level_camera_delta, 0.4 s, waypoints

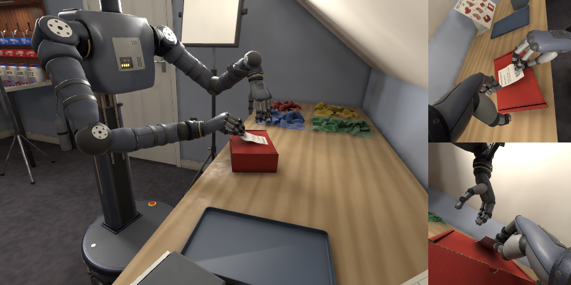R 102 305 843, 88 47 0, 47 -88 -10, 0, tips 15 38 124, 21 49 125, 4 51 124, -12 47 121, -28 49 109. L 164 272 937, -4 99 12, -29 -13 95, 62, tips 15 -8 125, 21 -85 125, 4 -86 125, -13 -86 122, -28 -88 109. Base. Camera 1177, 0 39 92, 100 0 0

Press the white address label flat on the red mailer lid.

R496512500500500500501t501504498i500495498m500498499 L500503493500500500501t500500500i500500500m500500500r500500500 B500500500
